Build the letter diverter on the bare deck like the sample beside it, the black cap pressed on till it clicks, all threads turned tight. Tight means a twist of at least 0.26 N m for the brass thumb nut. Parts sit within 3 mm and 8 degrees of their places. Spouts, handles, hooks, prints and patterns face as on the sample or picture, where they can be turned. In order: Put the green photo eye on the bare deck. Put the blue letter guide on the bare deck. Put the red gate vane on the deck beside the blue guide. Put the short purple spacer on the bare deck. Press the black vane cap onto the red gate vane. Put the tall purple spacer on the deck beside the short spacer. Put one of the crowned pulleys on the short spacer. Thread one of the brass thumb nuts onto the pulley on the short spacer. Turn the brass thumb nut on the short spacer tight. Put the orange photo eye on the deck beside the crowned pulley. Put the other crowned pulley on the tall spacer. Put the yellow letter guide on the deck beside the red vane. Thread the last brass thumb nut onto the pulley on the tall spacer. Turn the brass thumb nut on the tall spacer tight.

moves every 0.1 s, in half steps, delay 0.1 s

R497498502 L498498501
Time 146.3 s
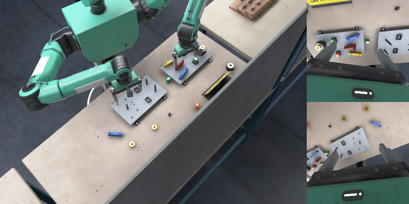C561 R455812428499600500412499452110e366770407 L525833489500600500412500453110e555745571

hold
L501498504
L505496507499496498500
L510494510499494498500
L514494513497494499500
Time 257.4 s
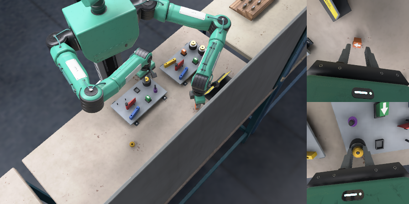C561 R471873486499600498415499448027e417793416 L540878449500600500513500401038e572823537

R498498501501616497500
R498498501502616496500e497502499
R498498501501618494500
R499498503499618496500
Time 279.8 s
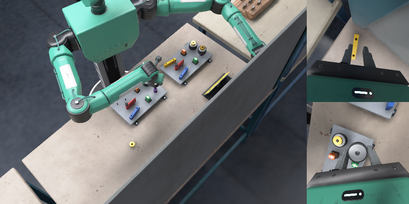C561 R484863474507596528597501474049e403802407 L633878486526596492470500404027e575816572

R497508502
R497508502501500502500
R497508502
R496508501
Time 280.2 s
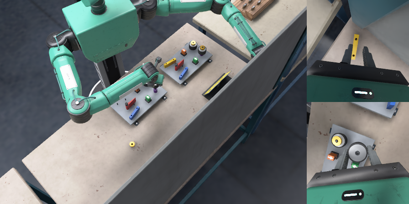C561 R484865474506596528597502475049e403803408 L633878486526596492470500404027e575816572

R496508501
R497508499
R498508501
R498508501
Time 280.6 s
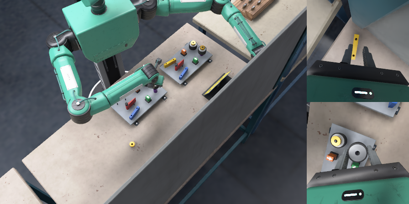C561 R483867474506596528597502475049e403804408 L633878486526596492470500404027e575816572

R496508501
R496508501
R497508499
R498508501e503500501
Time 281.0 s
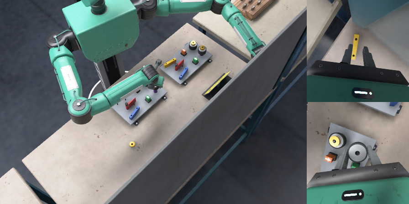C561 R483870474506596528597502475049e403806408 L633878486526596492470500404027e575816572

R498508501
R497508499
R496508501
R497508499
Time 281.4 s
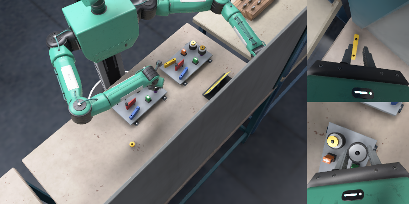C561 R483872474506596528597502475049e403806408 L633878486526596492470500404027e575815572

R497508499
R497508499
R497508499
R497508499
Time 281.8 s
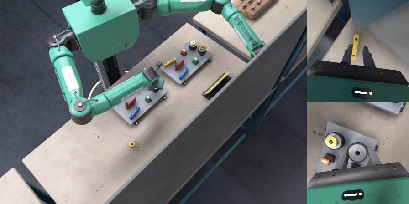C561 R483874474506596528597502475049e403807408 L633878486526596492470500404027e575815572

R497508499
R497506499
hold
hold
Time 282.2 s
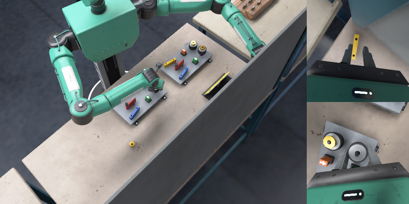C561 R483876474506596528597502475049e403808408 L633878486526596492470500404027e575815572

hold
R497498499
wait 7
R497498499500500500510 L497510507
L498524511
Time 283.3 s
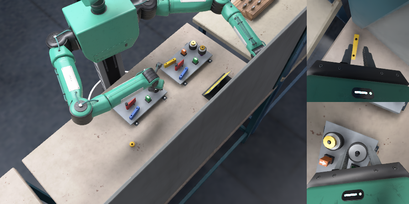C561 R483876474506596528597502475050e403808408 L633879486526596492470500404027e575816572

L498532508500498500500
R497498502 L498534504
L497528502
L497520502
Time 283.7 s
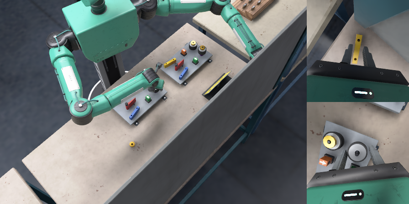C561 R483876474506596528597502475059e403808408 L633887487526596492471500404027e574818572

L497510502
hold
hold
L497496499500500500472
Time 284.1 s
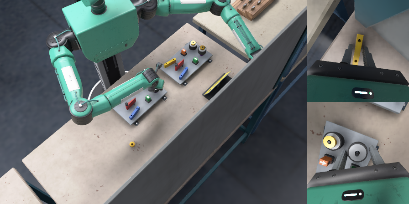C561 R483876474506596528597502475059e403808408 L633889487526596492471500404027e574818572

hold
hold
hold
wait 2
R497474499 L494472502
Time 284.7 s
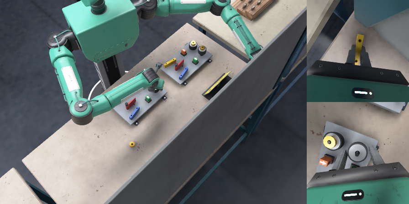C561 R483876474506596528597502475059e403808408 L633889487526596492471500404012e574818572

R496450498 L486446500500502500500
R490434485499496498500 L465432495500510500500
R480432468496488498484 L441434492500520500500
R473454443494468495500 L422440489500528500500
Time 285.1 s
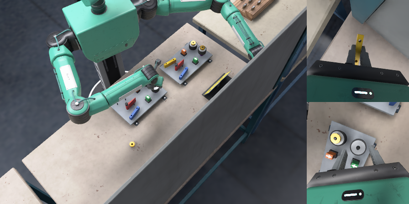C561 R482863470505596527598501479052e400801406 L626876486525596490464500407012e574815577

R467484428491450494500 L408446486500532500500
R462508414489446495500 L402450485500532500500
R458520405489444495500 L400452486500532500500
R456524401488442494500 L399450485501534502500e500482510
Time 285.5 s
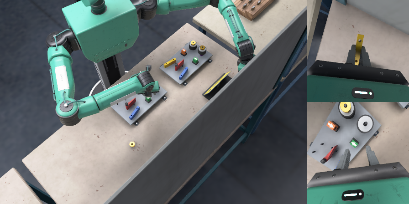C561 R473864449499598521597496524043e388802403 L603864482522596483440500420012e573812583

R457522403488444494500 L399450485501534502500e499488503
R458522400488444494500 L397450484500532500500e502490499
R458522400488442494500 L397454484500532500500e502494489
R459522402488442494500 L399454485501534502500e504496485
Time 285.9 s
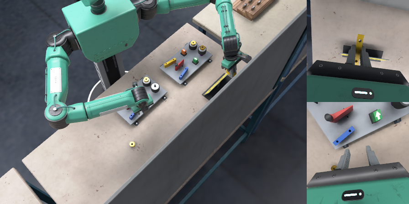C561 R465869430497599513581495559043e376803401 L584855479519596479424501435012e573809583

R460522404488444494500 L398460486501534502500
R460522404488444494500 L394468484500534500500
R461520405488444494500 L389476484501536502500
R467518421490448492500 L389486484499536503500
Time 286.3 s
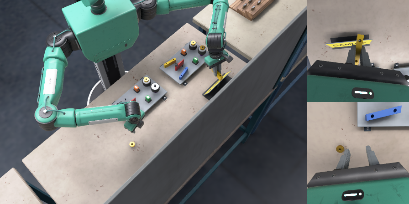C561 R456874406498600503544498590043e365805400 L558847475511596475408500461012e574809579

R474518438491454494500 L388494485498536501500
R483522458493472497500 L389496484500536500500
R487524470 L389498484500536500500e507502439
R491514484 L389498484500538500500e505500433
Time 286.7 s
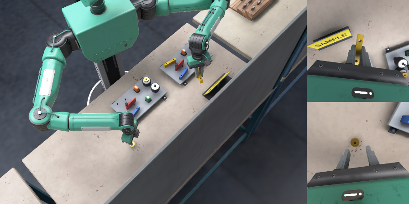C561 R452879397500600500528500596043e360808401 L534847471504596473401501487012e575810568

L388498485501538502500e502504426
L389498487501536502500e498506416
L389500487500536500500e495508409
Re505500497 L390504486500536500500e488510406
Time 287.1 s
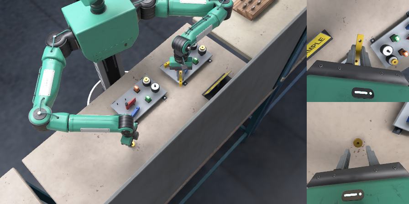C561 R452880397500600500529500596043e360808401 L512847468497596473401501512012e575811550

L388506485500536500500e485510401
L389514487500536500500e475512398
L393522486500534500500e473520402
L393522486499534503500e464520403
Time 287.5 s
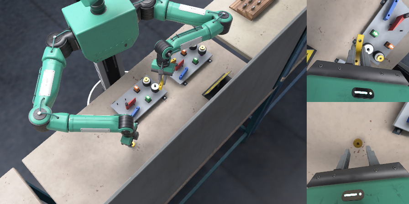C561 R452880397500600500529500596043e360807401 L485851464489596475409501541012e570813528

L393526489501536502500
L394524488500536500500
L394526488500534500500
L394526488498534501500
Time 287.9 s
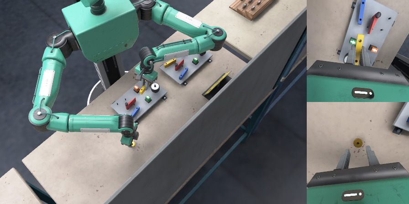C561 R452879397500600500529500596043e360807401 L462857461483596480424500565012e559818506

L394526488498534501500
L400526489500534500500
L407532492500534500500
L425540494498526501500
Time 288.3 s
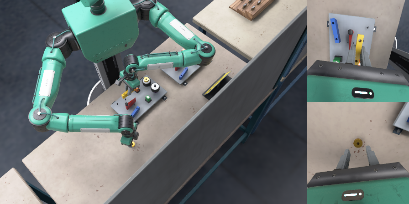C561 R452879397500600500529500596043e360807401 L440865458479596485442500582012e543823488

L448546495498516501500
L474544498
L492536503501502502500
L499520503
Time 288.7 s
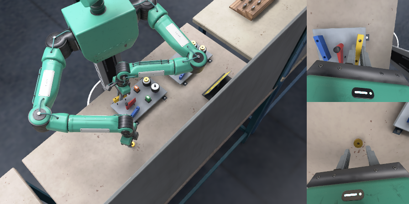C561 R452879397500600500529500596043e360807401 L435874458477596486447500585012e537829485

Le505498504
hold
hold
hold
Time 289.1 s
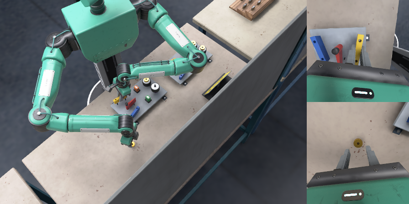C561 R452879397500600500529500596043e360807401 L435874458477596486447500585012e538829485

hold
R502498503 L502500503
L503500505
R502498503
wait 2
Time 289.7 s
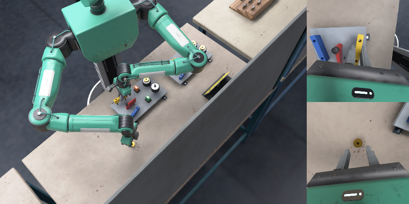C561 R452879397500600500529500596043e361807401 L436874458477596486447500585012e538829485

hold
L499500503
L501504502
L501508502
L499510503
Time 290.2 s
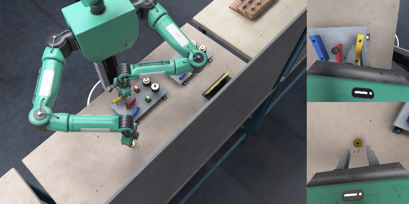C561 R452879397500600500529500596043e361807401 L436876458477596486447500585012e538830486

L499510503
L499508503
L501508502
L501508502
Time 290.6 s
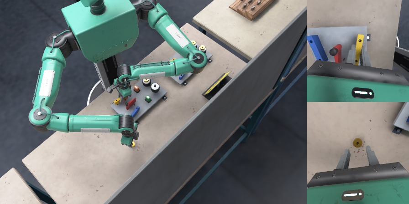C561 R452879397500600500529500596043e361807401 L436878458477596486447500585012e538831486

L501512502
L499512503
L501512504
L501514504
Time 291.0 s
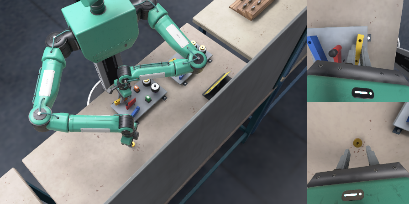C561 R452879397500600500529500596043e361807401 L436880458477596486447500585012e538832486

L501516504
L501516504
L501516504
L501514504
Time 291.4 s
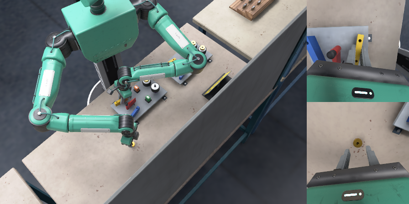C561 R452879397500600500529500596043e361807401 L436881458477596486447500585012e538833487

L501516504
R501498502
hold
hold
R497514502 L501508504
